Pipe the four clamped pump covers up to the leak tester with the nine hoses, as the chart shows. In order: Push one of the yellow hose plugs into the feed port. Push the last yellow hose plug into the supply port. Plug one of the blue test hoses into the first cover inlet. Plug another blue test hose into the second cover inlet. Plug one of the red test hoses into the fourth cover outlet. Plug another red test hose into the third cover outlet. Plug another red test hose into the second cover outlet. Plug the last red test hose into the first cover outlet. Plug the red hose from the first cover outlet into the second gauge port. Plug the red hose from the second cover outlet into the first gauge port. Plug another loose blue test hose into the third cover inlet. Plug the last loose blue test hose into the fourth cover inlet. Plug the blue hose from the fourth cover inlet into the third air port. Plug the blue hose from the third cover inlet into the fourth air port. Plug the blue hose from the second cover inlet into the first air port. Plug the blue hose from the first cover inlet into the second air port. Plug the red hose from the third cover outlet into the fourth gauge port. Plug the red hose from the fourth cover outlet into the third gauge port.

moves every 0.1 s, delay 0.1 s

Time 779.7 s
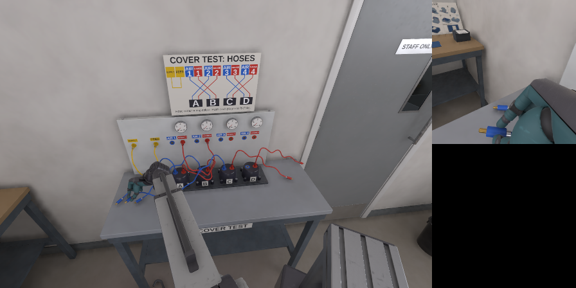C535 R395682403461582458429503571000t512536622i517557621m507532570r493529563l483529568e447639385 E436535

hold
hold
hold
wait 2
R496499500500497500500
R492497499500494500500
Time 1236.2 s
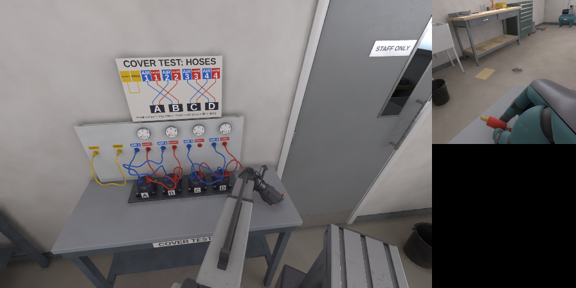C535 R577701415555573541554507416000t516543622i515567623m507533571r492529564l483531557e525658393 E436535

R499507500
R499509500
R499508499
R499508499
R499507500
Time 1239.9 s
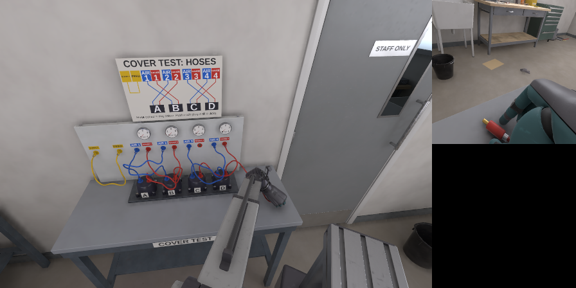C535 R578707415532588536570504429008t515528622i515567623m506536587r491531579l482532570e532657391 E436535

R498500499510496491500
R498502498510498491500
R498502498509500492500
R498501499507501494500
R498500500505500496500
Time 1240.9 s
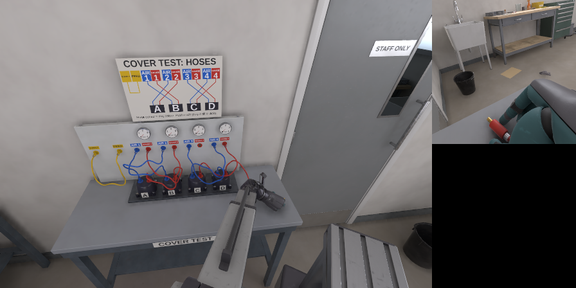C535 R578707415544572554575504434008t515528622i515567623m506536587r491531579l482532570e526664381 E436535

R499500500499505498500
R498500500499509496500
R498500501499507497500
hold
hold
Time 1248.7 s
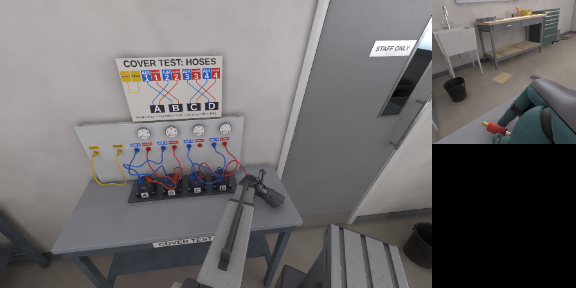C535 R578704415550572548569500428000t513538622i516561622m507533570r492529564l483531557e525662386 E436535

R499495500
R499495500t505525489i504480493
R499494500
hold
hold
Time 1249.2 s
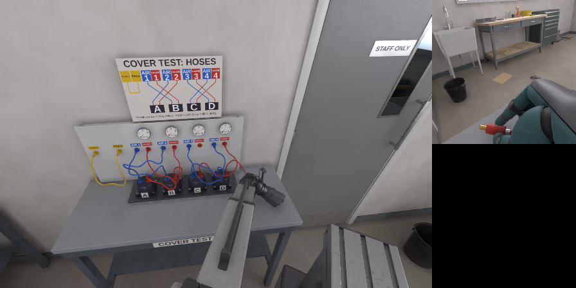C535 R578702415550573548569500428000t512538623i520559622m507533570r492529564l483531557e525660386 E436535

hold
hold
Rm500500499r500500498l501499506
hold
hold
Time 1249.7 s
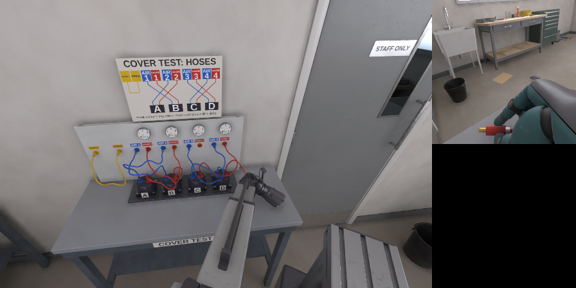C535 R578701415550573548569500428000t511539622i522558622m507533570r492529565l483531557e525660386 E436535

Rl502500506
hold
Rl502500505
hold
hold
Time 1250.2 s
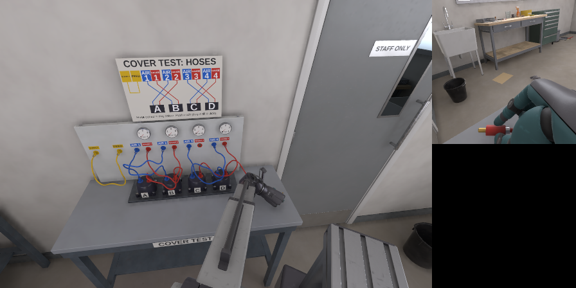C535 R578701415550573548569500428000t511539622i522558622m507533570r493529564l483529564e525660386 E436535

hold
R499488500
R499477500
R497470500
R495469501501499500500
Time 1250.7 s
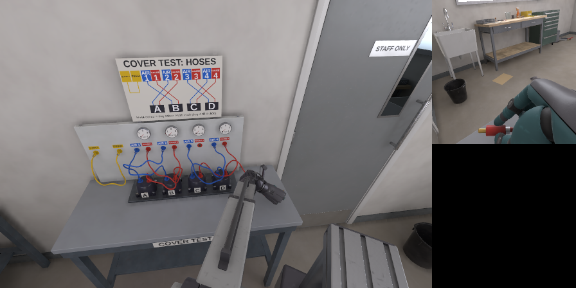C535 R578695415550573547569500428000t510540622i522558622m507533570r492529563l483529565e525656386 E436535

R488465504502498500500
R481461506504497501500
R474458509505496501500
R471457510506495501500
R469456510507494501500
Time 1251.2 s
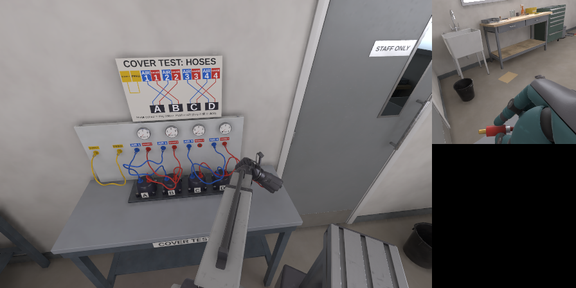C535 R569675418546571554573505432000t510540622i522558622m507533570r492529563l483529565e519640384 E436535

R469455509507494501500
R468455508507494501500
R467457508507493502500
R467457507507493502500
R467457507507493502500
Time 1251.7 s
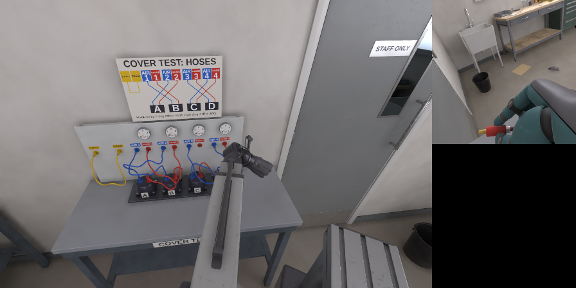C535 R553652423537564567580516441000t510540622i522558622m507533570r492529563l483529565e508621380 E436535

R465459507507492502500
R463461507507492502500
R459465508506491502500
R457467508505490502500
R456469508504490502500
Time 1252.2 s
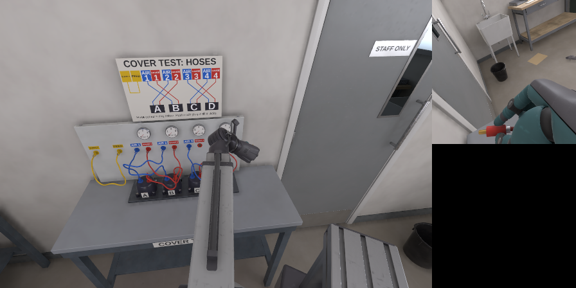C535 R535633426525558577585524454000t510540622i522558622m507533570r492529563l483529565e496604374 E436535

R456470508504490502500
R454473508504490503500
R453478507503490503500
R451489504501489502500
R451500502498489502500
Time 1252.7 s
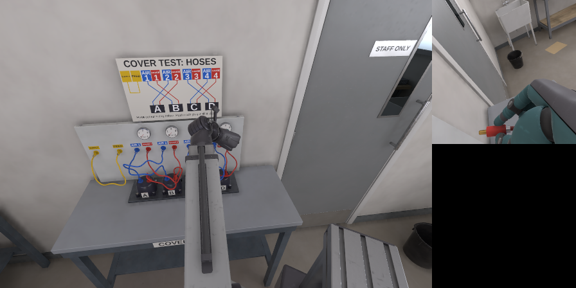C535 R509617431507554584591531473000t509540622i522558622m507533570r492529563l483529565e482593371 E436535

R450507501497489502500
R450509501496489502500
R451511500496489502500
R455514502495489501500
R467524509493492501500
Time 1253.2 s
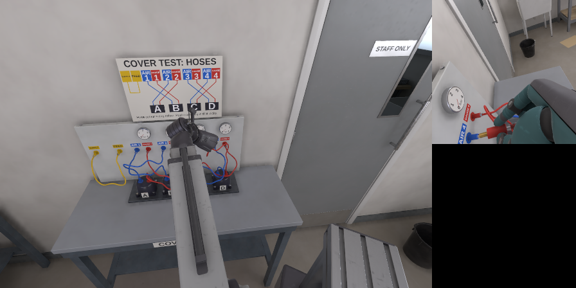C535 R483622431489559580594533489000t508541621i523558622m506533570r492529563l483529565e468593369 E436535

R481533516490495500500
R491539520489498500500
R495540521490499500500
R496537521491499500500
R496531522491499500500
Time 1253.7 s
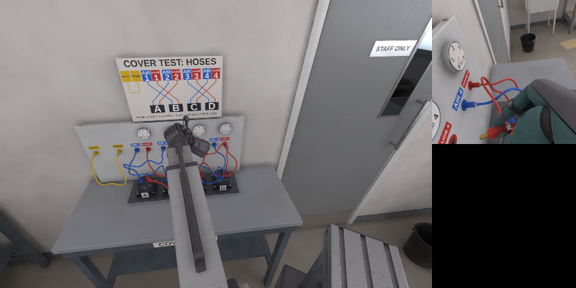C535 R475640439484571569594531489000t507542621i523557622m506533570r492529563l483529565e462602380 E436535

R496525524492499500500
R496522525494500500500
R497517522495500500500
R497514518496500501500
R498507510
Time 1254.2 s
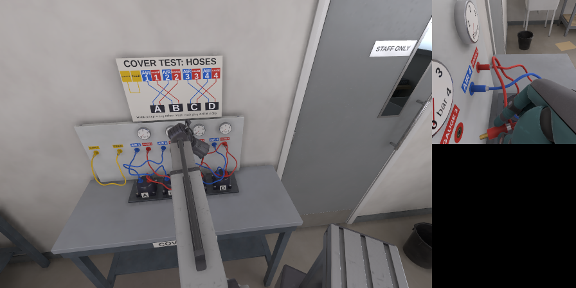C535 R474653451484579559595530486000t507542621i523558622m506533570r492529563l483529565e460609397 E436535

R498502504
hold
hold
R498500500500502499500
R498500500501504498500
R497500501501506497500
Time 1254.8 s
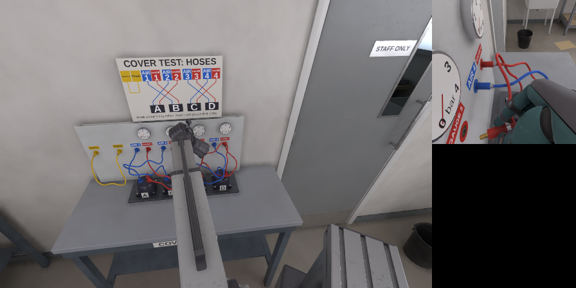C535 R473654453484579559594530485000t507542621i523558622m506533570r492529563l483529565e460611400 E436535

R497500501501506497500
R497500501501506498500
R497500501501506498500
R497501501501506497500
R497501501502506497500
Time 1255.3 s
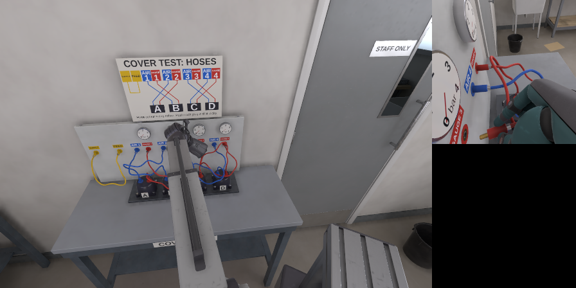C535 R473654453493579561594526477000t507542621i523558622m506533570r492529563l483529565e455612402 E436535

R498500501502506497500
R498500501502505497500
R497500502502505497500
R497500501502505497500
R497501501502506498500
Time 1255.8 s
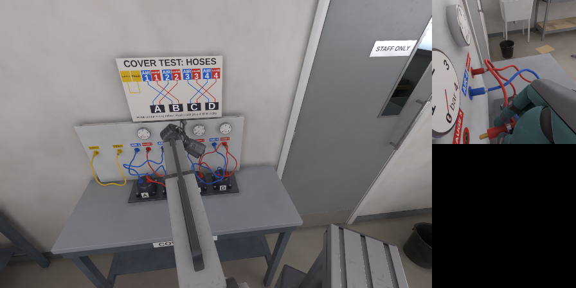C535 R472654454504577564592522468000t507542621i523557622m506533570r492529563l483529565e451614404 E436535

R497501501502506498500
R498501501502505497500
R498500501501504497500
R498500501501503498500
hold
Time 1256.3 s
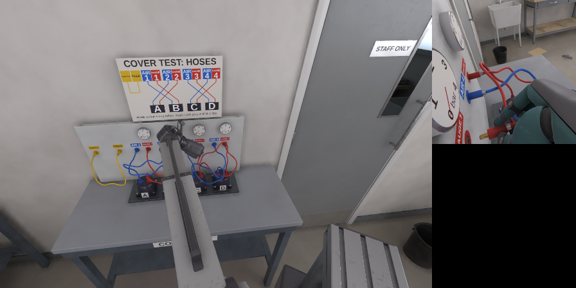C535 R472655454514574566589519460000t507542621i523557622m506533570r492529563l483529565e447616407 E436535

hold
hold
R498499504
R498499508
R498499509500501500500
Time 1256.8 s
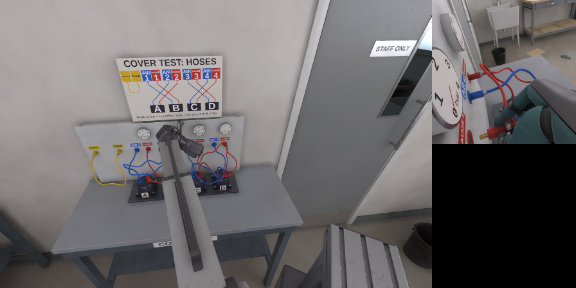C535 R472654455516573566589519458000t507542621i523557622m506533570r492529563l483529565e446616408 E436535

R498499508
R498499506
R498500505
hold
hold
